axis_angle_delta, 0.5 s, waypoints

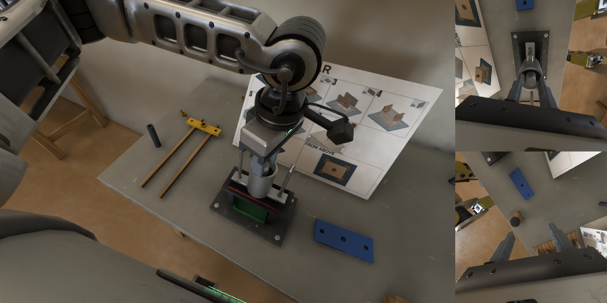R 299 -300 290, 0 0 -100, 92 -39 0, 70. L 337 32 197, 0 0 -100, -92 40 0, 30. Base. Head 20 52. Camera 110 26 509, 58 21 -79, 34 -94 0

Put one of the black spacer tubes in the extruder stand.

right position: 0.0 0.0 0.0
left position: 1.1 3.9 6.3; rotation: -0.86 -0.31 -0.41 0.1; gripper: 3.3
base: 0.0 0.0 0.0
head: -0.1 0.0
